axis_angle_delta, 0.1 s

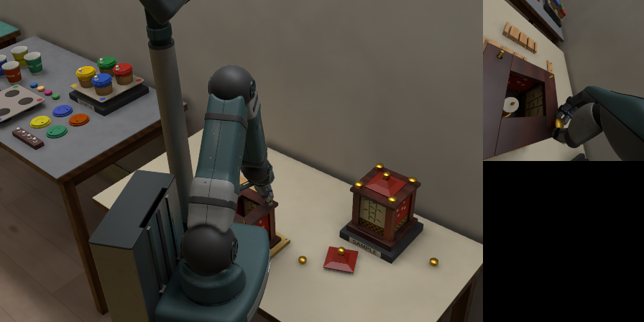R 52 510 187, 23 8 -97, -32 95 0, 15, tips 14 31 124, 25 61 125, 7 61 125. Base. Camera 430 -855 1361, -26 77 -59, 96 27 -7

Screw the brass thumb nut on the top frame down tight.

position: 0.0 0.0 -0.1; rotation: -0.18 0.58 -0.80 10.0; gripper: 0.1; thumb: 0.4 2.7 -1.0; index: -0.3 -1.4 -0.5; middle: -0.1 -1.2 -0.5
base: 0.0 0.0 0.0
